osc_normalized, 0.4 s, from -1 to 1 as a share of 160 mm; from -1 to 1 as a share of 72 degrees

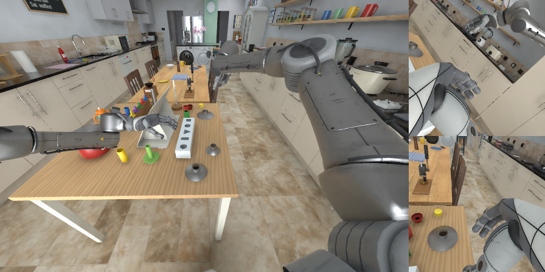R 908 -328 1088, 26 26 -93, 71 -71 0, 59, tips 12 13 134, 25 88 136, 7 88 135, -11 44 72. L 645 -11 1014, -68 -69 -25, -71 70 -1, 72, tips 11 -7 134, 25 -95 136, 7 -94 135, -11 -95 131. Base. Head -17 38. Camera 140 -23 1357, 75 -23 -62, -28 -96 0

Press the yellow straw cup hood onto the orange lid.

[0.000, -0.001, 0.000, 0.000, 0.000, 0.000, -0.13, 0.000, 0.000, 0.000, 0.000, 0.000, 0.000, 0.000, 0.000, 0.000, 0.000, 0.000, 0.000, 0.000, -0.001, 0.000, 0.000, 0.000, 0.000, -0.39, 0.000, 0.000, 0.000, 0.000, 0.000, 0.000, 0.000, 0.000, 0.000, 0.000, 0.000, 0.000, 0.043, -0.416, 0.048, 0.000, 0.000]
